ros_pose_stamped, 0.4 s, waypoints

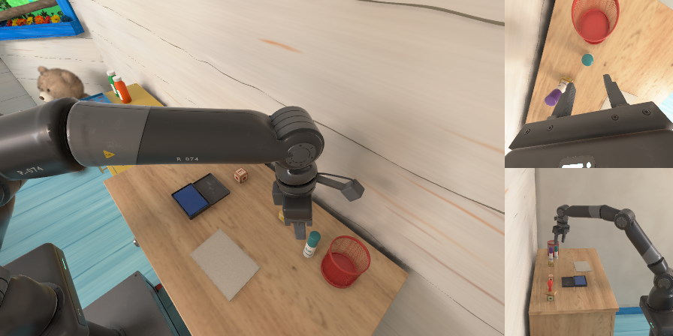R 654 -373 142, 12 -15 -98, -77 -64 0, 54. Camera 413 -493 569, 46 52 -73, 74 -67 -1
pose: {position: {x: 0.6535, y: -0.3726, z: 0.1419}, orientation: {x: 0.902, y: -0.421, z: 0.087, w: 0.040}}
gripper: {position: 0.0540}

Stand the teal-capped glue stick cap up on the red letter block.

pose: {position: {x: 0.6602, y: -0.3887, z: 0.1259}, orientation: {x: 0.891, y: -0.445, z: 0.077, w: 0.040}}
